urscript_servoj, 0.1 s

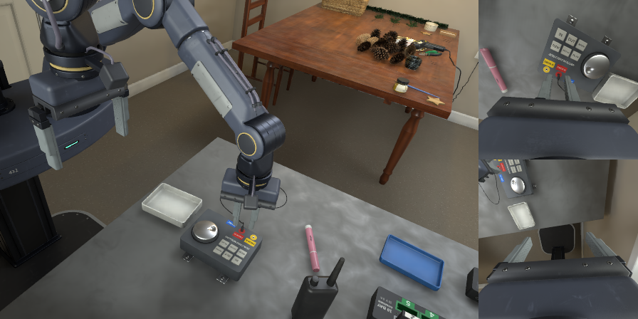R joints -34 29 -7 90 -15 72 34, 443 -51 291, 0 0 -100, 0 -100 0, 110. L joints -12 66 -16 57 -6 60 122, 631 155 70, 0 1 -100, -92 -40 0, 24. Torso joints 512. Camera 844 -297 617, -38 69 -61, 82 56 12
servoj([-0.6020, 0.5023, -0.1247, 1.5680, -0.2619, 1.2528, 0.5922]) # right
rq_move(0) # right
servoj([-0.2021, 1.1531, -0.2833, 0.9956, -0.1111, 1.0421, 2.1207]) # left
rq_move(200) # left
set_torso([0.512])

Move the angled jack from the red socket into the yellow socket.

servoj([-0.1989, 1.1595, -0.2843, 0.9986, -0.1099, 1.0323, 2.1228]) # left
